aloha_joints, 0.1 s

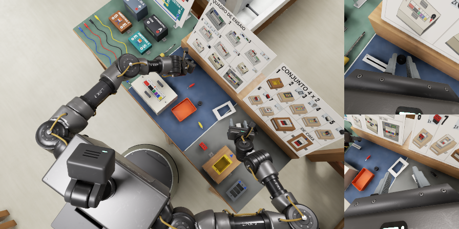R joints 92 59 -119 120 -21 -31 -75, 563 -285 1059, 64 30 -71, 42 -91 0, 58. L joints 78 2 -120 50 -36 -24 -36, 758 111 930, 65 4 -76, 6 -100 0, 25. Torso joints 882. Base. Camera 218 -131 2184, 17 12 -98, 55 -83 0
[1.365, 0.042, -2.101, 0.875, -0.623, -0.422, -0.626, 0.23, 1.610, 1.035, -2.074, 2.088, -0.373, -0.544, -1.305, 0.53, 0.882, 0.000, 0.000, 0.000]

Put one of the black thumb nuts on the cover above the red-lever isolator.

[1.480, 0.182, -2.094, 1.168, -0.640, -0.470, -0.631, 0.12, 1.611, 1.033, -2.074, 2.089, -0.376, -0.546, -1.302, 0.53, 0.882, 0.000, 0.000, 0.000]
